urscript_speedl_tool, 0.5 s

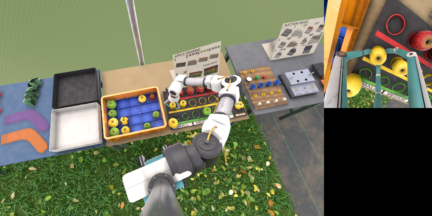R 84 1209 488, 0 100 0, 98 0 18, 47, tips 0 -30 198, 27 15 199, -25 16 199. Base. Camera 1252, 0 93 36, 100 0 0

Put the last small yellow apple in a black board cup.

speedl(in_tool([0.000, 0.000, 0.000, 0.00, 0.00, 0.00]), a=5)
rq_move(175)
set_thumb([0.000, -0.057, 0.014])
set_index([0.074, 0.047, 0.027])
set_middle([-0.075, 0.043, 0.027])
set_base([0.000, 0.000, 0.000])
